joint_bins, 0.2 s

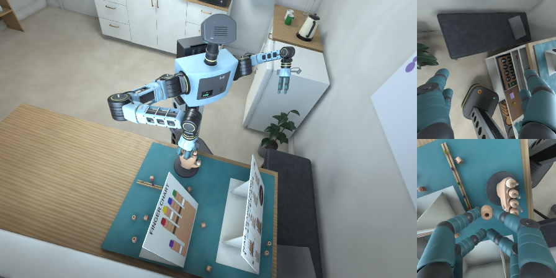R joints 119 75 -101 118 -75 102 105, 390 -309 248, 0 -1 -100, -48 88 -1, 14, tips 19 -15 131, 19 16 131, -19 7 128, -19 -7 127. L joints 126 142 -84 134 -79 100 -62, 245 466 251, 51 -13 -85, 43 -82 38, 112, tips 19 66 131, 19 -66 131, -19 -66 131, -19 66 131. Torso joints 699. Base. Camera 820 -607 1051, -45 42 -79, 53 84 15

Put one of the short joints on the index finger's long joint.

128 110 128 135 135 118 136 0 128 128 128 128 128 128 128 128 128 128 128 128 128 128 128 128 128 128 128 255 128 128 128 128 128 128 128 128 128 128 128 128 128 128 128 128
